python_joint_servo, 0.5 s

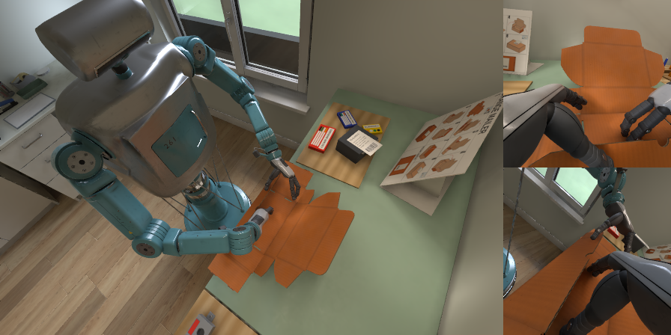R joints 31 16 -33 80 61 -75 -59, 436 -74 775, -6 5 -100, 9 100 4, 96, tips 15 -13 122, 21 106 124, 4 108 125. L joints 17 32 -44 103 22 -33 70, 457 67 812, 7 -71 -70, -100 -10 0, 96, tips 15 10 123, 21 -106 124, 4 -106 126. Torso joints 331. Base. Camera 655 -280 1638, -36 41 -84, 87 47 -15
right.servo_j([0.535, 0.278, -0.577, 1.403, 1.067, -1.314, -1.031])
right.gripper.move(0.096)
right.move_thumb(0.015, -0.013, 0.122)
right.move_index(0.021, 0.106, 0.124)
right.move_middle(0.004, 0.108, 0.125)
left.servo_j([0.295, 0.564, -0.760, 1.794, 0.383, -0.569, 1.218])
left.gripper.move(0.096)
left.move_thumb(0.015, 0.010, 0.123)
left.move_index(0.021, -0.106, 0.124)
left.move_middle(0.004, -0.106, 0.126)
torso.move(0.331)
base.move(0.000, 0.000, 0.000)

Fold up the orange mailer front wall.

right.servo_j([0.535, 0.269, -0.583, 1.358, 1.070, -1.307, -1.055])
right.gripper.move(0.090)
right.move_thumb(0.015, -0.007, 0.123)
right.move_middle(0.005, 0.101, 0.126)
left.servo_j([-0.054, 0.637, -0.565, 1.886, 0.293, -0.224, 1.295])
left.move_thumb(0.014, 0.006, 0.123)
